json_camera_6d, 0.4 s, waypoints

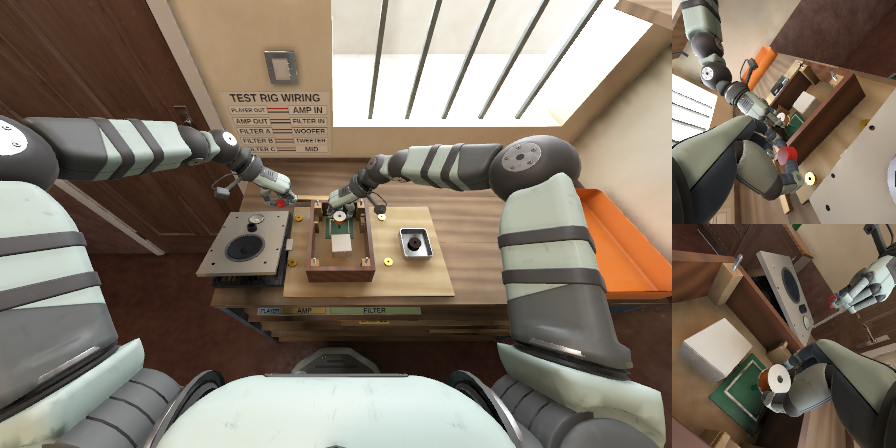R 11 -22 682, -1 57 82, -100 0 -1, 20, tips 13 17 104, 12 61 105, 5 38 53, -8 36 47. L -147 -52 611, -1 57 82, -100 1 -1, 9, tips 14 -23 91, 15 -53 92, 6 -37 55, -8 -35 49. Base. Head 0 55. Camera 636, 0 -57 -82
{"right": {"position": [0.011, -0.022, 0.682], "rotation": [0.002, 0.823, -0.568, -1.000, -0.003, -0.008], "gripper": 0.020, "thumb": [0.013, 0.017, 0.104], "index": [0.012, 0.061, 0.105], "middle": [0.005, 0.038, 0.053], "ring": [-0.008, 0.036, 0.047]}, "left": {"position": [-0.147, -0.052, 0.611], "rotation": [0.011, 0.820, -0.572, -1.000, 0.006, -0.012], "gripper": 0.009, "thumb": [0.014, -0.023, 0.091], "index": [0.015, -0.053, 0.092], "middle": [0.006, -0.037, 0.055], "ring": [-0.008, -0.035, 0.049]}, "base": [0.000, 0.000, 0.000], "head": [0.001, 0.960]}

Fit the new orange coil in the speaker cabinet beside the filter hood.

{"right": {"position": [0.011, -0.017, 0.690], "rotation": [0.000, 0.823, -0.568, -1.000, -0.004, -0.006], "gripper": 0.005, "thumb": [0.014, 0.032, 0.101], "index": [0.014, 0.047, 0.102], "middle": [0.005, 0.037, 0.054], "ring": [-0.008, 0.035, 0.048]}, "left": {"position": [-0.148, -0.052, 0.611], "rotation": [0.014, 0.818, -0.575, -1.000, 0.010, -0.009], "gripper": 0.000, "thumb": [0.014, -0.025, 0.090], "index": [0.016, -0.047, 0.089], "middle": [0.006, -0.037, 0.054], "ring": [-0.008, -0.035, 0.049]}, "base": [0.000, 0.000, 0.000], "head": [0.002, 0.959]}
